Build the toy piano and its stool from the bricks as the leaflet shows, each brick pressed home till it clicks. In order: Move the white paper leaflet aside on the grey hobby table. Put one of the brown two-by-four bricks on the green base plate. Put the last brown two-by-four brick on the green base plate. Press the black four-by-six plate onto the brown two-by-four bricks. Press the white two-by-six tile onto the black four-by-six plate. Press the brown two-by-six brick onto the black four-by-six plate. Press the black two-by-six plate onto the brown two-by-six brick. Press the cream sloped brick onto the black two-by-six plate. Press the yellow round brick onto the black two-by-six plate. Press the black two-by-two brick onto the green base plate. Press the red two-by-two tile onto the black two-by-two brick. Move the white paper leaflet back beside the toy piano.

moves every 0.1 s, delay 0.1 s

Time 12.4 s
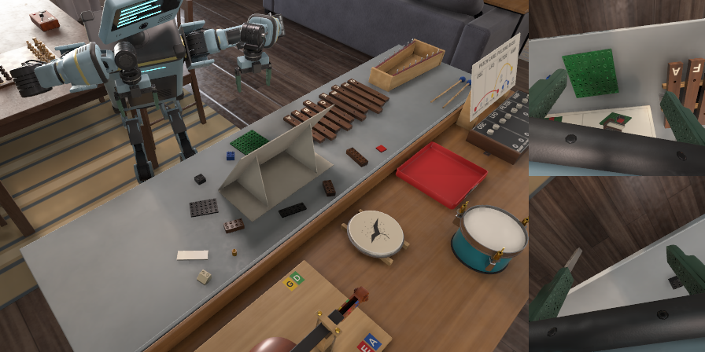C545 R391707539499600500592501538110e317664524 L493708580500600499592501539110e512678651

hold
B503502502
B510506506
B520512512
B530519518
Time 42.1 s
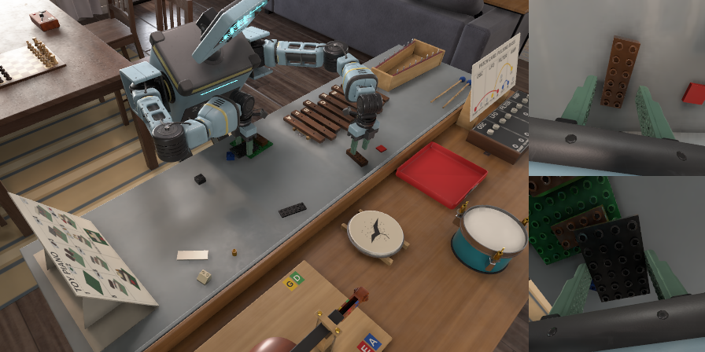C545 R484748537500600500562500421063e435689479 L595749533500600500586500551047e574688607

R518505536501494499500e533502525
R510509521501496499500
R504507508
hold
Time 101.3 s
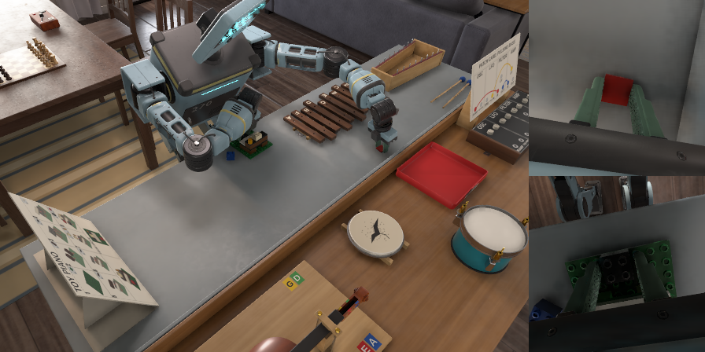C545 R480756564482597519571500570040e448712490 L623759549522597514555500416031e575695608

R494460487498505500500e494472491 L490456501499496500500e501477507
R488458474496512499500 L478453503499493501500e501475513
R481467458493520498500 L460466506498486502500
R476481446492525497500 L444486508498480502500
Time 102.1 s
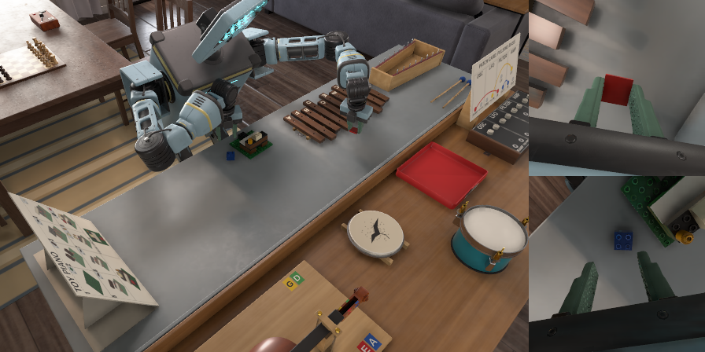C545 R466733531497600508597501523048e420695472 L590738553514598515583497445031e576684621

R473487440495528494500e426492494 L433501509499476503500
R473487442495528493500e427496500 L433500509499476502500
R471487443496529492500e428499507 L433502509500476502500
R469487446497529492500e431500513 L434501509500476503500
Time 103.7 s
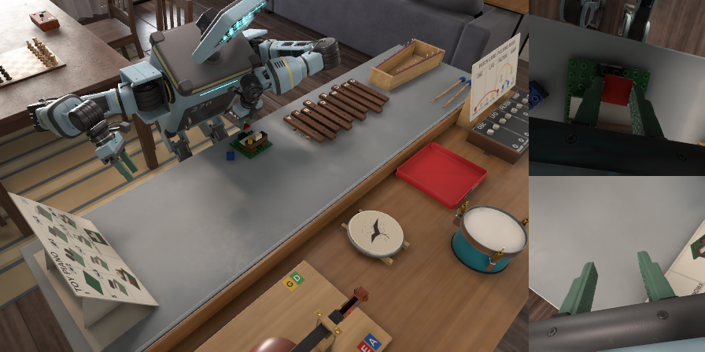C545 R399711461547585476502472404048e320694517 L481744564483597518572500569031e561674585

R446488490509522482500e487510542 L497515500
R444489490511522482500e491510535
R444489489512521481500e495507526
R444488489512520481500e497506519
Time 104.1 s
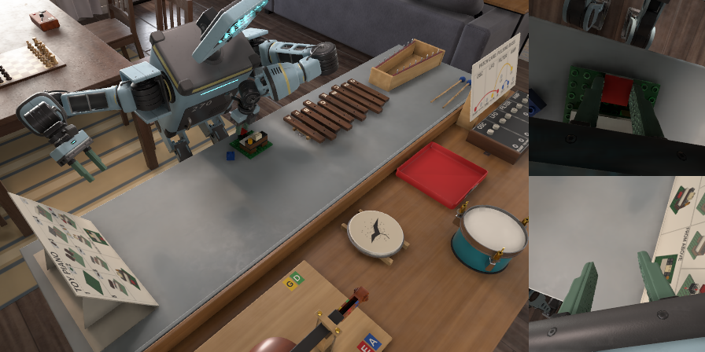C545 R375706457560574470465491407048e314698535 L479749564482597518571500570031e559677581

R444488489512519481500e498504514
R445488489513518480500e499502508
R445490488515517480500e500499499
R446491485515516480500e501497489
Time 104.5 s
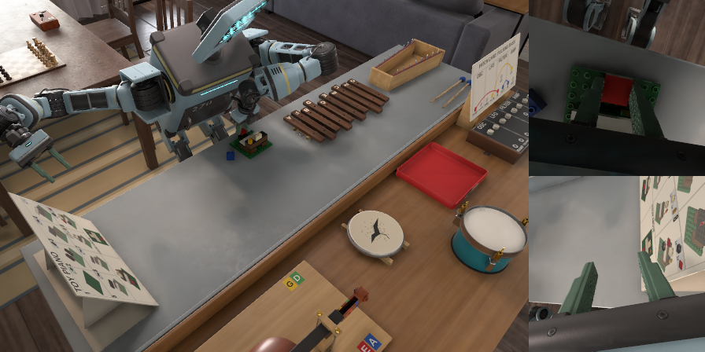C545 R350701452571561464442522422048e313700542 L479749564482597518571500570031e559677581

R452497475513513483500e504495476
R461504465510510487500e508496464
R477508465506506493500e509496464
R490509471502502497500
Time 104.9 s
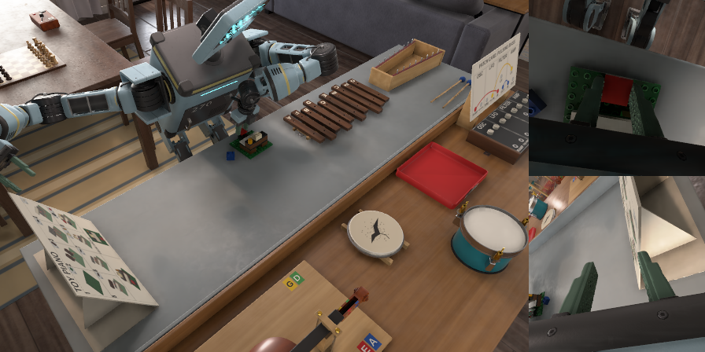C545 R331701441577550461438549439048e314699532 L479749564482597518571500570031e559677581

R498506483
hold
R500500499500501501500
R500500500
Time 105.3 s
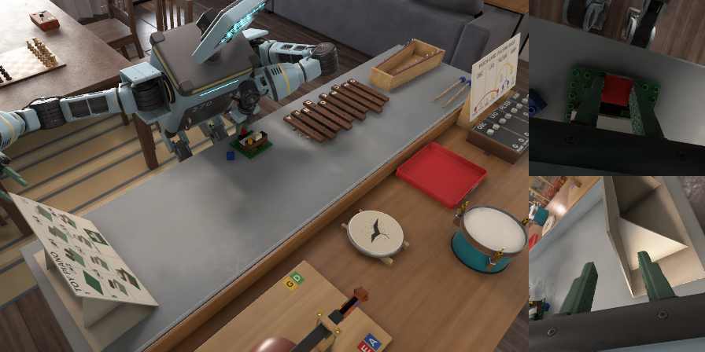C545 R330703435578549461438550440048e317697524 L479749564482597518571500570031e559677581

hold
L500501500
L501502499
L503504498500499500500
L503505498
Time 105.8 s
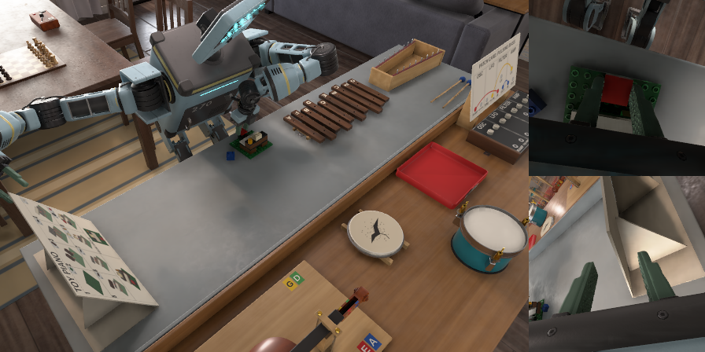C545 R330703435577550460437550440048e317697524 L480749564482597518571500570031e559677581

L501504499
L501503500
L501504500
L500507500
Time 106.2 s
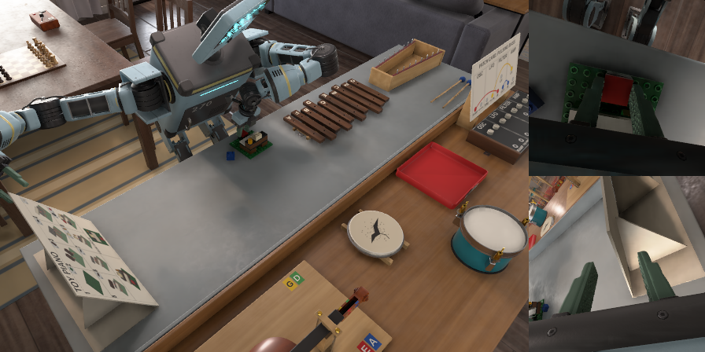C545 R330703435577550460437550440048e317697524 L480751563482597518570500571031e560678581

L500512501
L500513501
hold
hold
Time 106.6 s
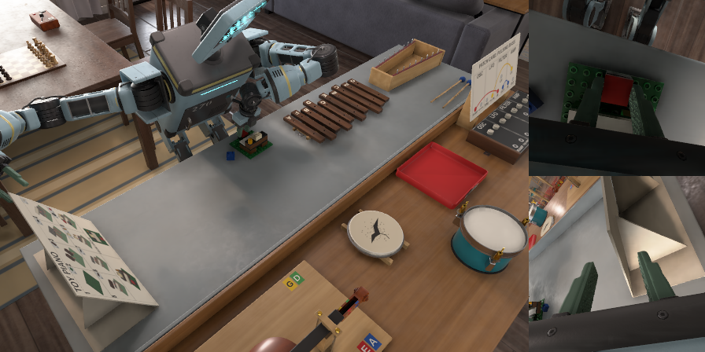C545 R329703435577550460437550440048e317697524 L480751563481597518570501571031e560679581

L500507501
L500501500
L500498500
L499496501
hold
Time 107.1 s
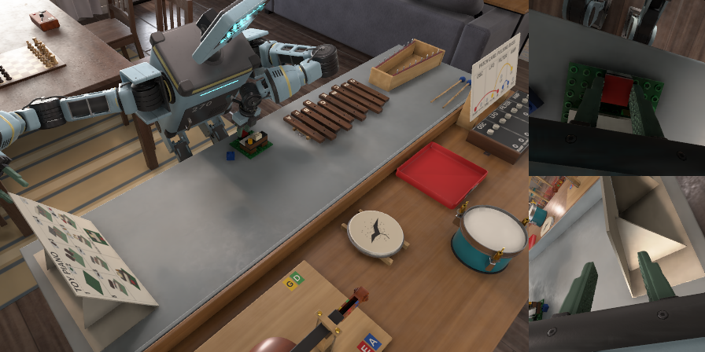C545 R330703435577550460437550440048e317697524 L480751563482597518570500571031e560679581

hold
hold
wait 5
L500501500
L501502500
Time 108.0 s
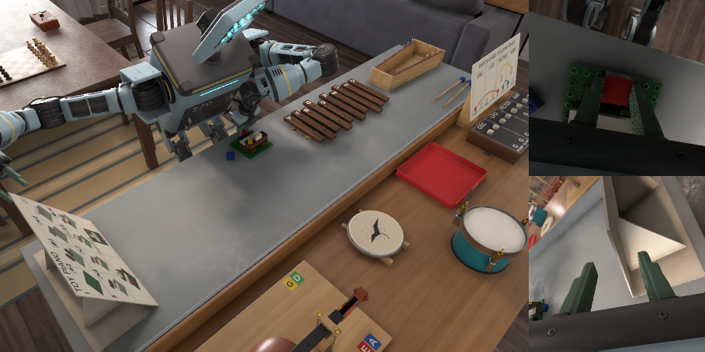C545 R330703435577550460437550440048e317697524 L480750563482597518570500571031e560678581

L501503499
L501503499
L501504500
L500508501
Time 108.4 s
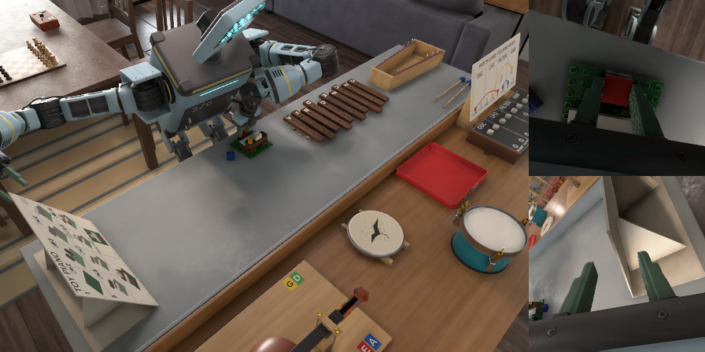C545 R330703435577550460437550440048e317697524 L481751563481597518570500571031e560679581

L500513501
hold
L500513501
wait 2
L500507501
L500501500
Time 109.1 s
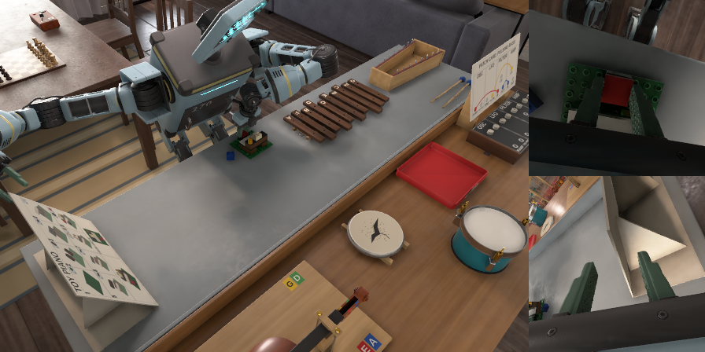C545 R329703435577550460437550440048e317697524 L481751563481597518570501571031e560679581

L500498501
L499495501
Le498494500
hold
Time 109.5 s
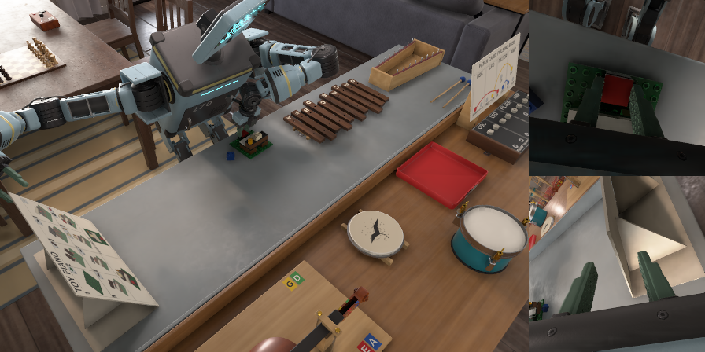C545 R330703435577550460437550440048e317697524 L480751563482597518570500571031e560679581

hold
hold
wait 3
L500501500
L500502500
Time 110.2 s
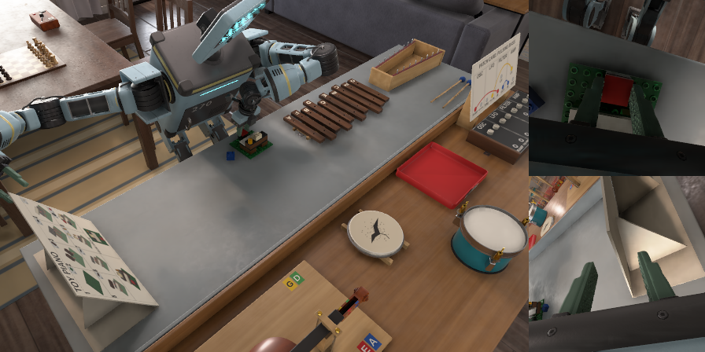C545 R330703435577550460437550440048e317697524 L480750563482597518570500571031e560678581

L500503500
L500503500
L501503500
L501504500
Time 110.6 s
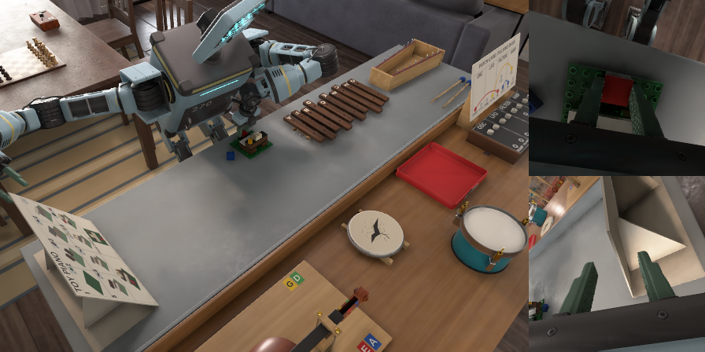C545 R330703435577550460437550440048e317697524 L480751563482597518570500571031e560678581

L500507500
L500511501
L500510501
L500510501501501500500
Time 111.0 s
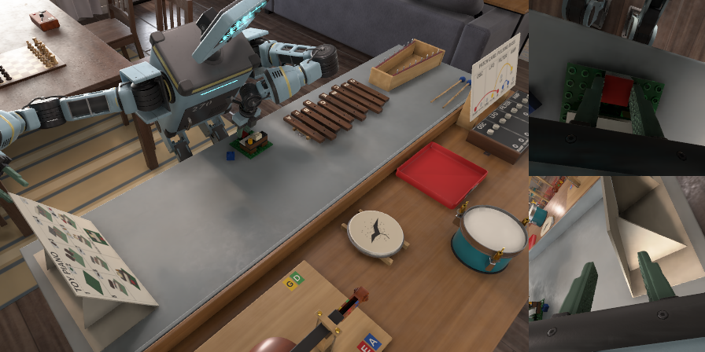C545 R330703435577550460437550440048e317697524 L481752563482597517570501571031e560679581

hold
hold
R507505496
R515511492
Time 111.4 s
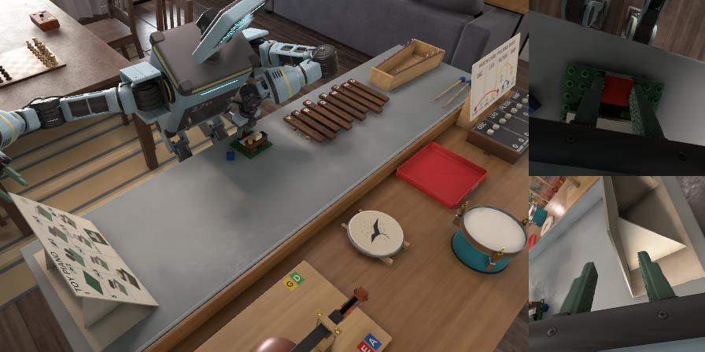C545 R330703435577550460437550440048e317697525 L481752563482597518571500571031e560679581

R521515489
R523516488
R520514489 L500505500500500500500
R514510492500500500460 L500501500500500500510
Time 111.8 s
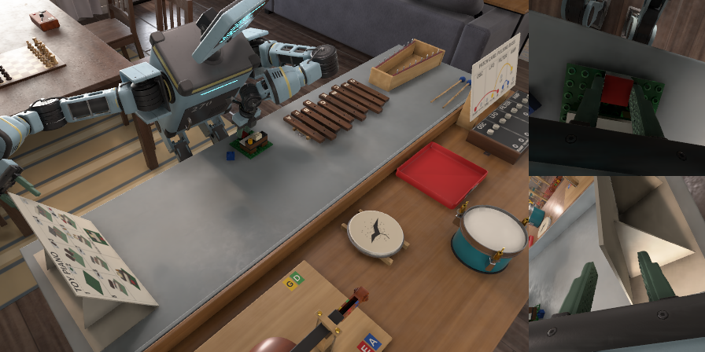C545 R339709430577550460437550440048e317699525 L481752563482597518571500571031e560679581

R507505496500500500460
R502501499500500500460
hold
R500500500 L500499500
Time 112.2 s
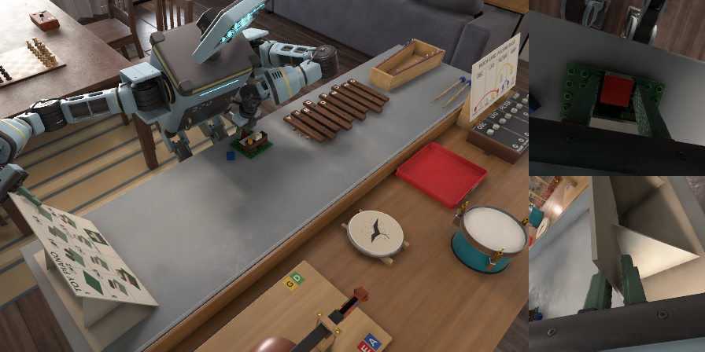C545 R341711429577550460437550440006e317699524 L481753563482597518571500571041e560680581

R500501500
R500499500 L500498500
R500489500 L502488500
R500477501 L508477501499500499509
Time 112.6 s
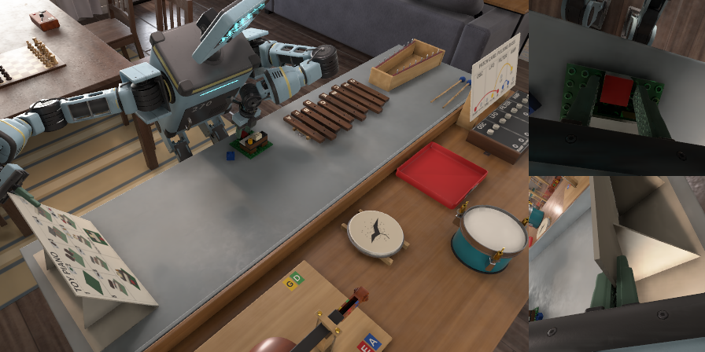C545 R341711429577550460437550440003e317699524 L481752563482597518571500571041e560679581

R501473501 L525472504497500496500
R500475501e502500495 L541472506495500494518e519477543
R500484500 L551473507493500493500
L553475507493500493508
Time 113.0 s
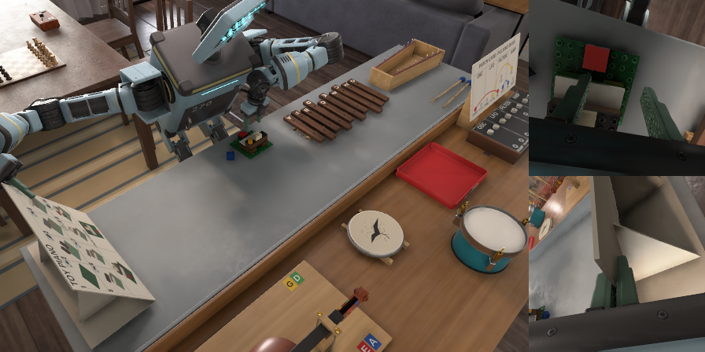C545 R341701429576552461436549441003e318697522 L493740565488598512571500571059e565672592

L552476507493500493500
L549478507494500493503
R500498500498500498500 L538483506496500494500
L526489504497500496500
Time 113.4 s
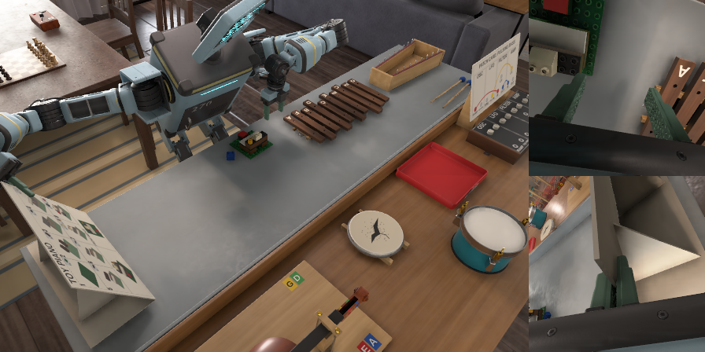C545 R341700429577551461437549441003e318697521 L515730568497600502570500571070e572669617

L513495501
R500499500499500498500
hold
hold
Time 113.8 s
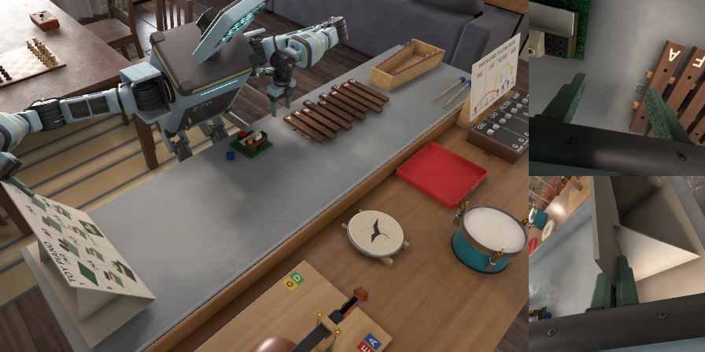C545 R341700429577550461437550440003e318697521 L520728569499600500571500571070e573670624

R500499500
hold
R507499503498498498500
R520498508498494498500
R535498514499489499500
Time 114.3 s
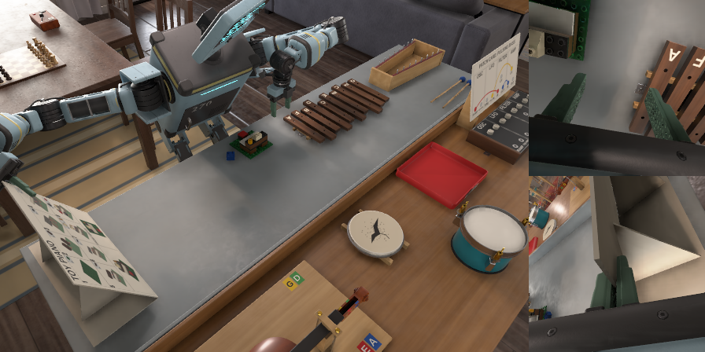C545 R343701430578549462439549439003e318697522 L519728569500600500571500571070e573670624

R546498518499485499500
R552498520499484499500
R552498521499484499500e502504493
R552498521499484499500
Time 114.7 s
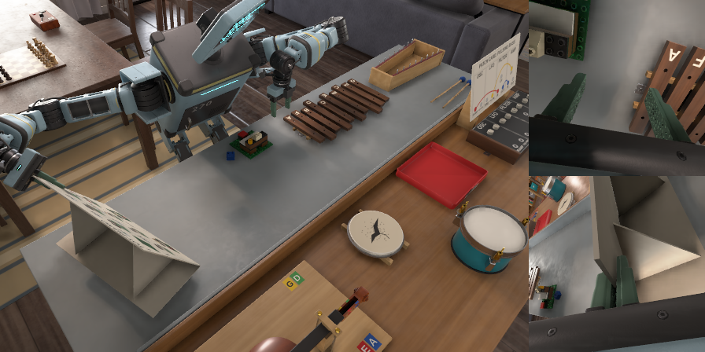C545 R363700438584550479453549427003e317697522 L519728569500600501571500571070e573670624

R552498521499483498500 L500499500
R552498521500483498500
R551498520500484499500
R551498520499484499500
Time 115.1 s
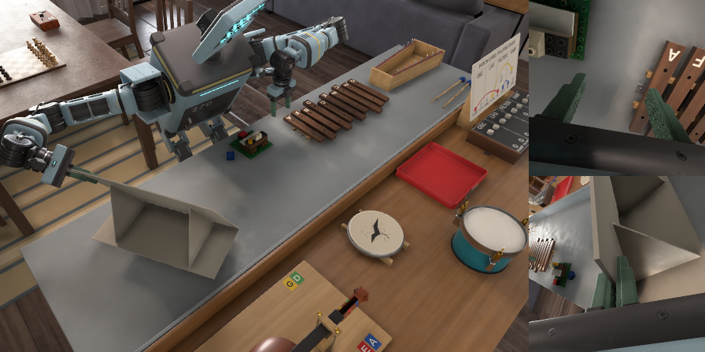C545 R386700447587550501473550417003e319697517 L519728569500600501571500571070e573670624

R551498519499484498500
R551498518500484498500
R552498518500484498500
R552498517500485498500
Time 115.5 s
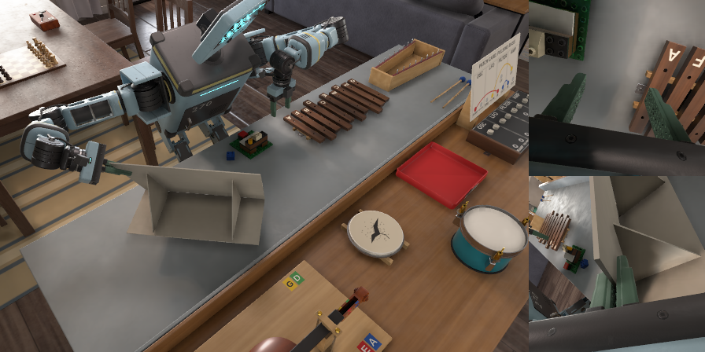C545 R408699455584550522493549413003e325696508 L519728569500600500571500571070e573670624

R551499516500485498500
R551499515500485498500
R552499514500484499500e534496465
R551499513500485499500e538493467 Le500498501
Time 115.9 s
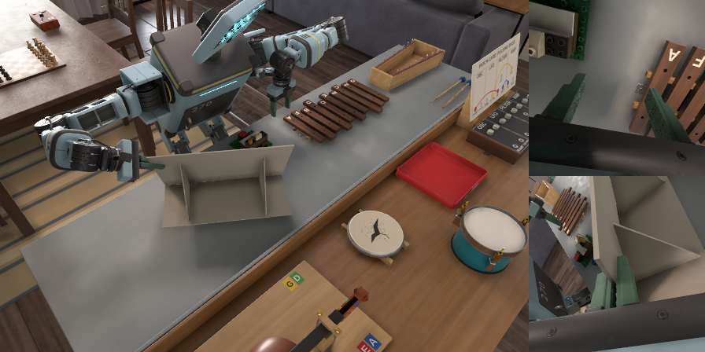C545 R430699462576550540514549414003e335695494 L519728569500600501571500571070e573670624

R552499513500485498500e542493468 Le501504499
R551498512500486498500e546495470
R551498512501485498500e549494472
R550499512501485498500e552494476
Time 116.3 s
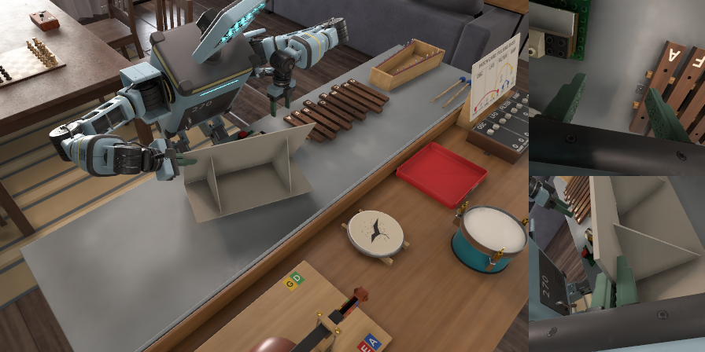C545 R452699467565551557533548419003e354692480 L519728569500600501571500571070e574671623

R551499512501485498500e557498479
R550500512501486499500e559498483
R549501512501486499500
R541507510501489499500
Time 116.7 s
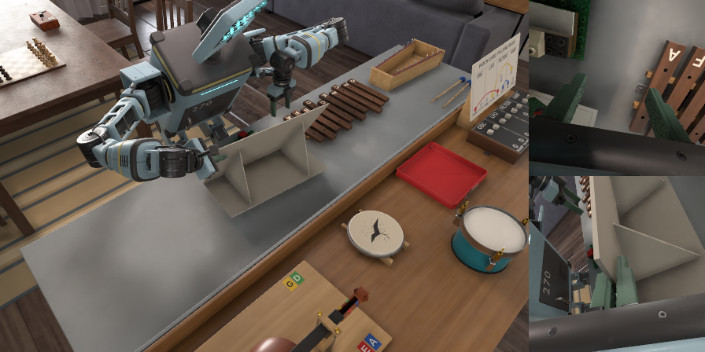C545 R474700472550551570551549429003e378690471 L519728569500600501571500571070e574671623

R528517506501493498500
R514524503501496498500
R505522501
R501515500
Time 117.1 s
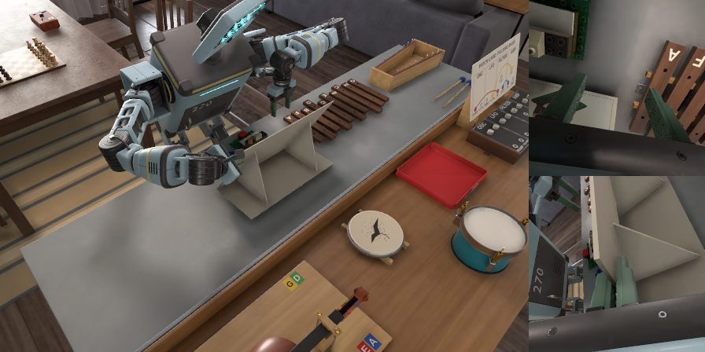C545 R485707474542551575558548434003e394692469 L519728569500600500571500571070e574671623

hold
hold
R500499500501500500500
hold
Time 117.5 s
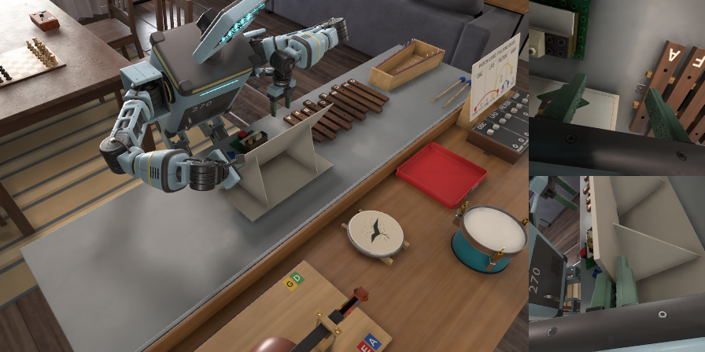C545 R485710474543550575558549435003e394694469 L519728569500600500571500571070e574671623

R500500500501500500500
R500500500501500501527
hold
hold
hold
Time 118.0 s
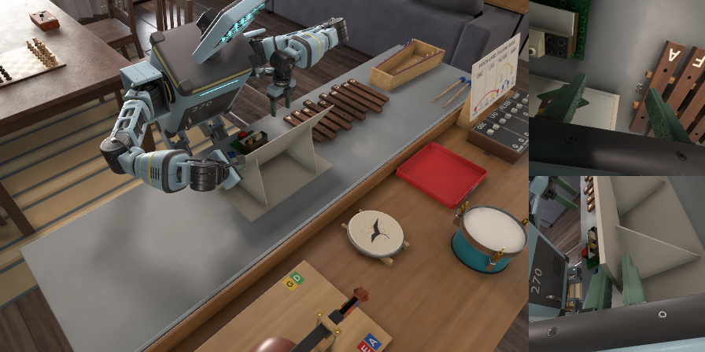C545 R485710474542550576557550435020e395694469 L519728569500600500571500571070e574671623

hold
hold
R497497495500500500512
R492491486
R486483476500500500532
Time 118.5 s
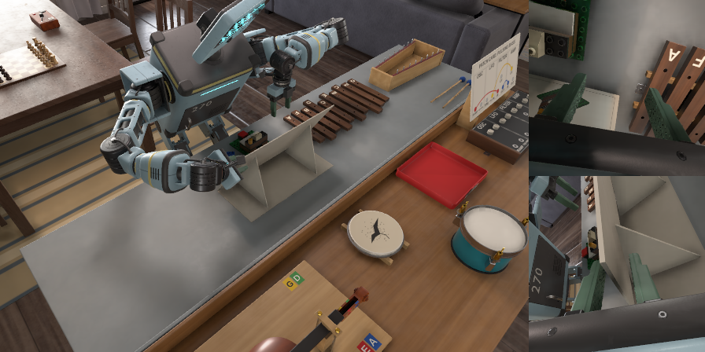C545 R485710474542550576558550435030e395694469 L519728569500600500571500571070e574671623

R482478467
R482479468500500500514
R486484475
R491491485
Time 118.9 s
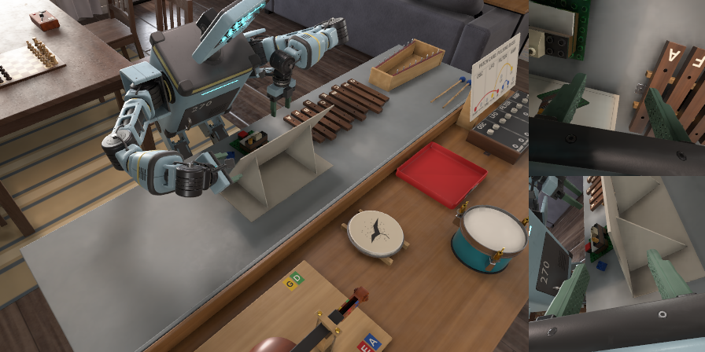C545 R478701461543549576557550435070e398690469 L519728569500600500571500571070e574671623

hold
R499499499
hold
hold
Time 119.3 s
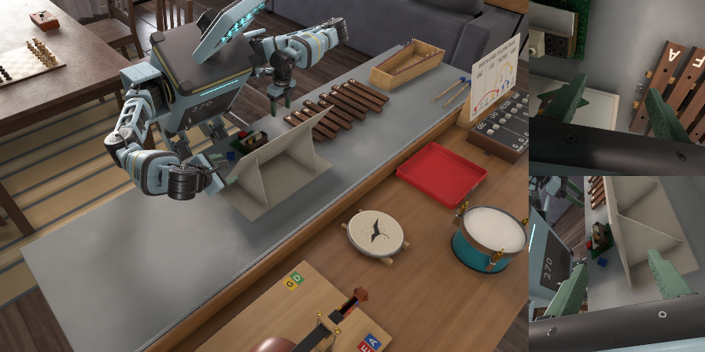C545 R475699457542549576557550435070e399689469 L519728569500600500571500571070e574671623

hold
hold
hold
hold
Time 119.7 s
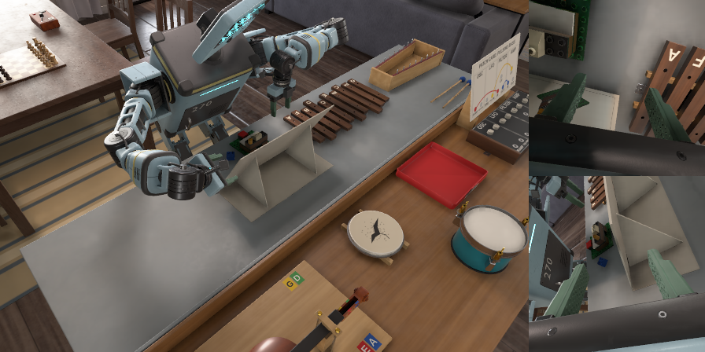C545 R475699457542550576557550435070e399689469 L519728569500600500571500571070e574671623

hold
hold
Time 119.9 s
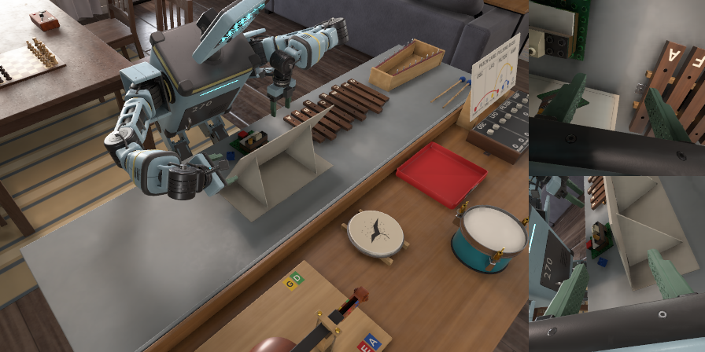C545 R475699457542550576557550435070e399689469 L519728569500600500571500571070e574671623

hold
hold
hold
hold
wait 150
done
